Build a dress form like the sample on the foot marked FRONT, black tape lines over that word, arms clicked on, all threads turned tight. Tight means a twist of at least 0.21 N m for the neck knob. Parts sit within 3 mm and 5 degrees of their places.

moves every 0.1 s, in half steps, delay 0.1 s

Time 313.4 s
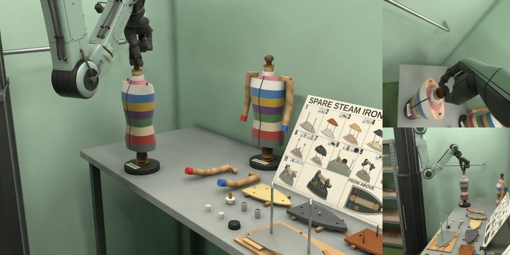C516 R455551651501600500512500599002t503540649i536569650m508554585r486550575e425550563

Rt512506499i494493497
Rt512506498i492494496
Rt514507498i492494496
Rt513508497i492492496
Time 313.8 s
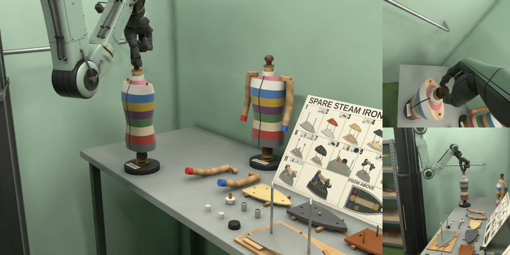C516 R455552652501600500512500599010t510535649i529573650m508554585r486550575e425550563

Rt513510497i494491497
Ri496490497
Rt504500500i496501500
Rt502497500i498503500
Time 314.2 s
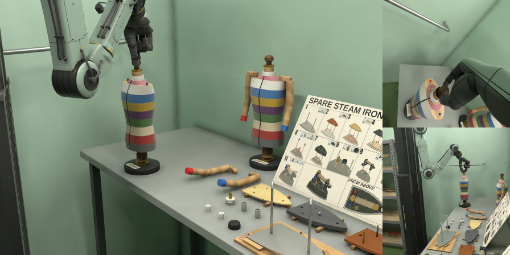C516 R455552652501600500512500599013t518532649i522576650m508554585r486550575e425550563

Rt501495500i499505500
Rt498497500i504503500
Rt490500500i510500500
Rt484506500i516495500
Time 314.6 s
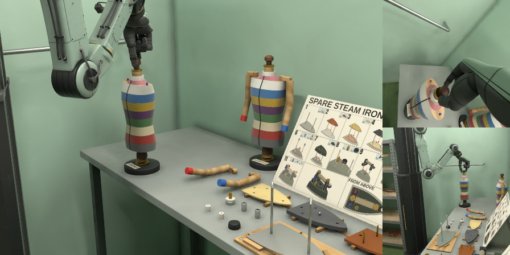C516 R455551652501600500512500599020t517528649i523580650m508554585r486550575e425550563

Rt484509500i515491500
Rt491510499i508491499
Rt501510499i500490498
Rt508511499i494489497
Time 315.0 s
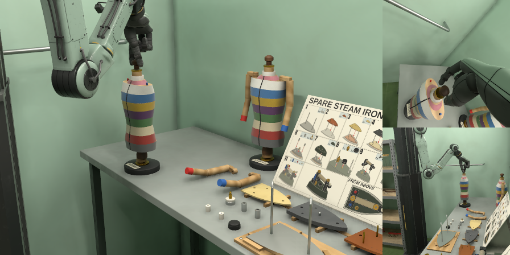C516 R455551652501600500512500599003t501539648i539569649m508554585r486550575e425550563

Rt509511499i493489497
Rt509506500i494493498
Rt510505500
Rt511505499i494494497
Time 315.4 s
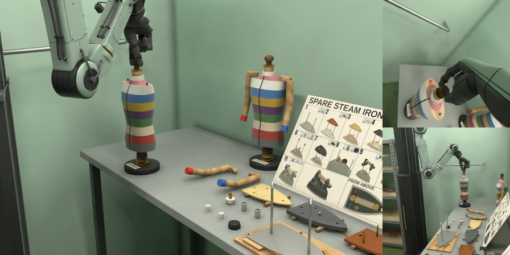C516 R455551652501600500512500599003t504539648i535568650m508554585r486550575e425550563

Rt512506499i493494497
Rt513507498i493494497
Rt513508498i493493497
Rt513509497i493491496
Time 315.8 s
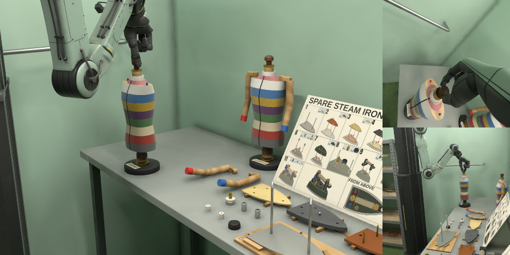C516 R455551652501600500512500599010t510534649i529573650m508554585r486550575e425550563

Rt512510497i494490497
Ri497490497
Rt503498500i498502500
Rt501496500i500505500
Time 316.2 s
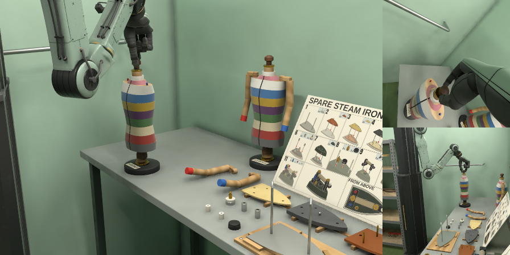C516 R455551652501600500512500599014t519531649i521576650m508554585r486550575e425550563

Rt499496500i501504500
Rt493499500i507502500
Rt485503500i513497500
Rt483508500i516492500
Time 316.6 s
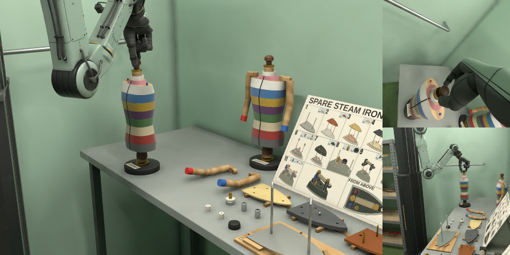C516 R455551651501600500512500599018t512529649i529579650m508554585r486550575e425550563

Rt488510499i512491499
Rt497510500i503491499
Rt505511500i496490498
Rt509511499i493488497
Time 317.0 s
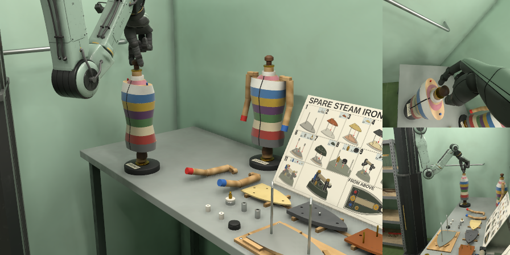C516 R455551652501600500512500599003t501539649i539569650m508554585r486550575e425550563

Rt510507500i494492498
Rt510506499
Rt511505499i494494497
Rt512506498i494494496
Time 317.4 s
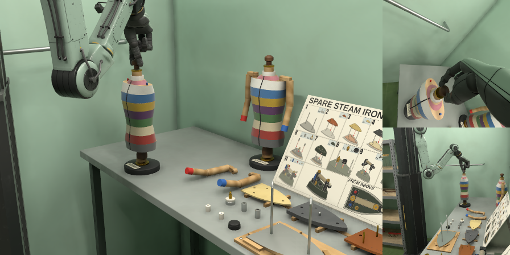C516 R455551652501600500512500599003t504539649i536569650m508554585r486550575e425550563

Rt513506498i493494496
R500500498499500498500t513508498i492493497
Rt513509498i492492497
Rt512510497i494491497
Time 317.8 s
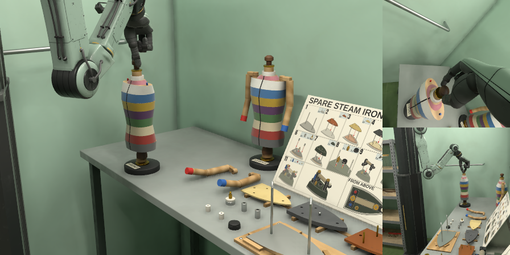C516 R455552652502600500512500599012t513533649i526575650m508554585r486550575e425550563

Rt510511497i496490497
Rt504499500i497501500
Rt502496500i499504500
Rt500495500i500504500
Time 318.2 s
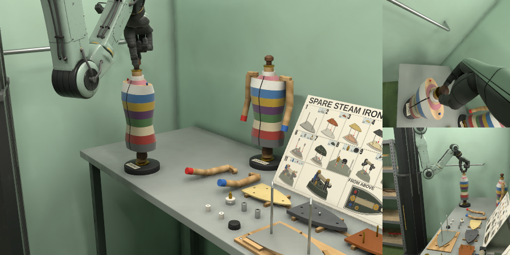C516 R455552651502600500512500599015t519531649i521577650m508554585r486550575e425550563

Rt496497500i505502500
Rt488501500i511499500
R500500500t483507500i516494500
Rt484510499i514491499
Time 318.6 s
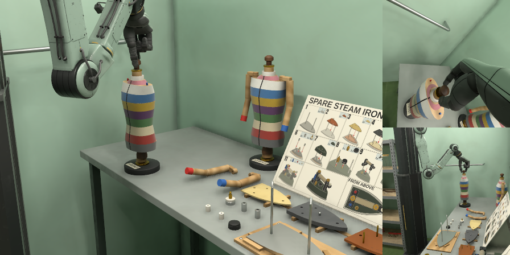C516 R455552651502600499512500599019t511529649i529579650m508554585r486550575e425550563

Rt493510499i507491499
Rt503510499i499490498
Rt509511500i494489498
Rt510507500i493491498
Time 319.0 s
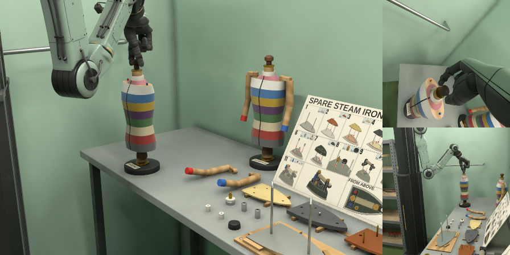C516 R455552651502600499512500599001t503540648i538568649m508554585r486550575e425550563

Rt510506500i494493498
Ri494493497
Rt511506499i494493497
Rt512506498i493493496
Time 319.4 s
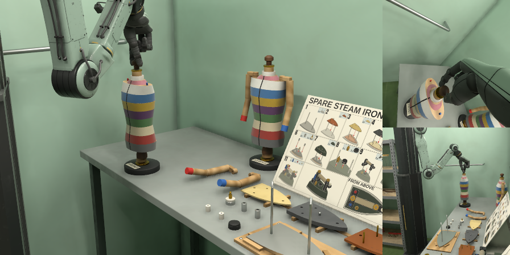C516 R455551651502600499512500599004t506538649i534570650m508554585r486550575e425550563

Rt512506497i492493496
Rt513508497i492492496
Rt512509498i493491497
Rt511511497i495490497
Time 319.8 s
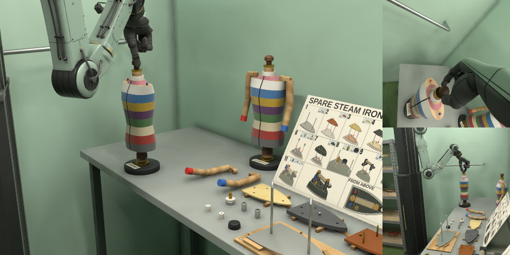C516 R455552652502600499512500599012t514533648i526575650m508554585r486550575e425550563

Rt504499500i496501500
Rt502497500i498502500
Rt501495500i500504500
Rt498497500i502503500
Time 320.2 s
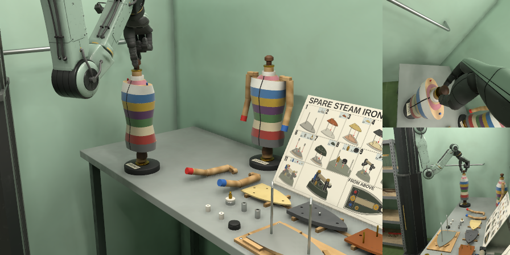C516 R455552651502600499512500599017t519530649i521578650m508554585r486550575e425550563

R500500500t491499500i509500500
Rt485505500i515496500
Rt484509500i516492500
Rt490510499i510491499
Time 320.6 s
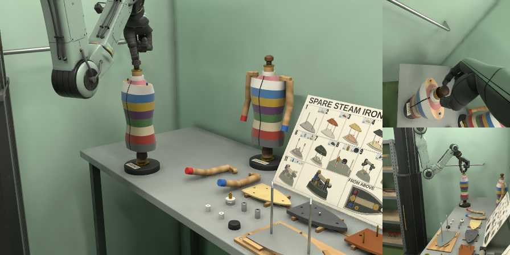C516 R455552651502600499512500599016t507531649i533577651m508554585r486550575e425550563

Rt498510499i501491498
Rt506511499i494489497
Rt509511499i493489497
Rt510506500i495492498
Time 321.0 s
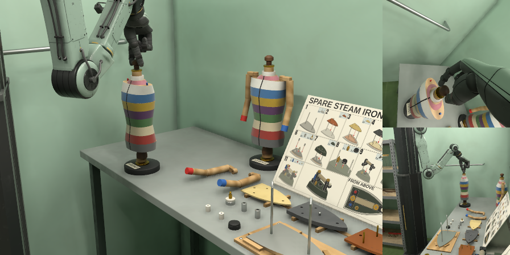C516 R455552651502600499512500599001t502541648i537568649m508554585r486550575e425550563

Rt510505500i495493498
Rt511505499i494493497
Rt512505499i493493497
Rt512506498i492493496
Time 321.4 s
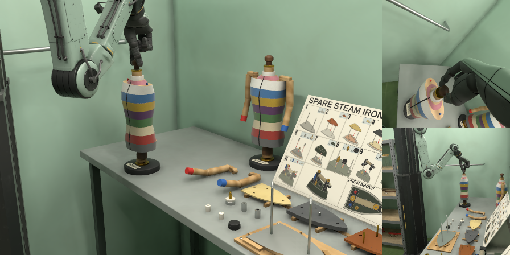C516 R455551652502600499512500599005t505538648i534570650m508554585r486550575e425550563

Rt513507498i492493497
Rt513509497i493492496
Rt512510497i494491497
Rt511511497
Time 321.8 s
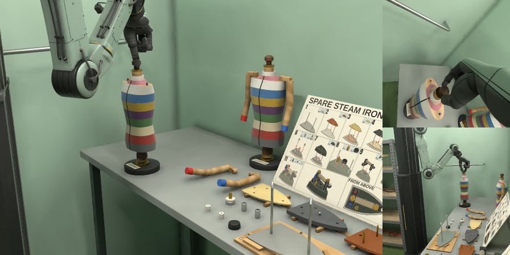C516 R455552652502600499512500599012t514533648i524575650m508554585r486550575e425550563

Rt504498500i498501500
Rt502496500i500504500
Rt500495500i501504500
Rt494498500i506502500
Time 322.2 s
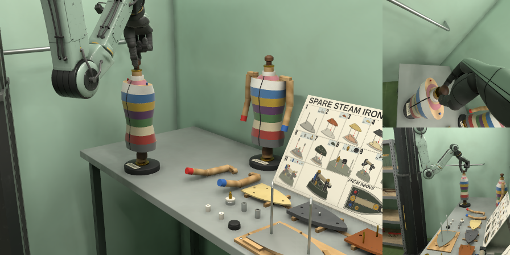C516 R455552651502600499512500599018t519529648i521579650m508554585r486550575e425550563

R500500500t487502500i512498500
Rt483507500i516493500
Rt486509500i513491500
Rt495510500i505491499
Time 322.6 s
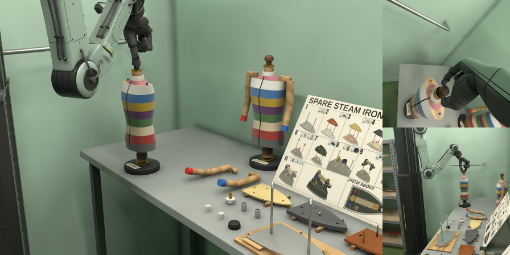C516 R455552651502600499512500599013t504532649i536576650m508554585r486550575e425550563

Rt504511500i497490498
Rt509512499i493488497
Rt510507500i494492498
hold
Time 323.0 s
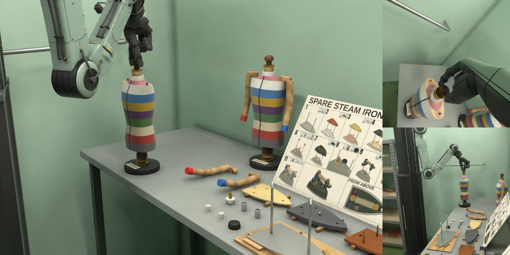C516 R455552651502600499512500599001t503541649i537568650m508554585r486550575e425550563

Rt510505499i494493497
Rt511505499i493493497
Rt512506498i492494496
Rt513507497i492493496
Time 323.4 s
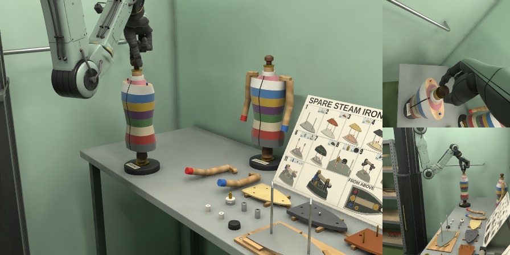C516 R455552652502600499512500599008t507536649i532572650m508554585r486550575e425550563

Rt513508497i493492496
Rt512510497i494491497
Rt510511497i496490497
Rt504499500i496501500
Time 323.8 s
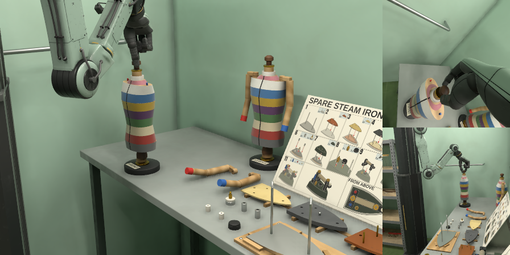C516 R455552652502600499512500599013t517532649i523575650m508554585r486550575e425550563

Rt502497500i498503500
Rt501495500i500504500
Rt497497500i504503500
Rt490500500i510500500
